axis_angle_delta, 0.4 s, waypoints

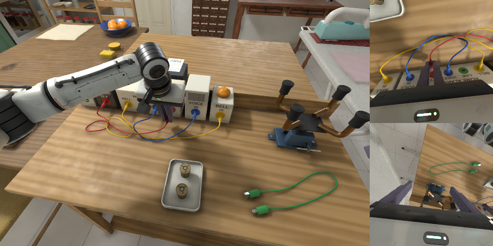R 407 -368 210, 34 7 -94, -21 98 0, 128. L 563 148 49, 29 0 -96, 0 100 0, 11. Base. Head 10 47. Camera 149 14 486, 67 12 -73, 18 -98 0

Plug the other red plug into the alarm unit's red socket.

right position: 0.0 0.0 0.0
left position: 0.3 0.1 0.0; rotation: -0.52 -0.74 0.44 0.8; gripper: 0.6
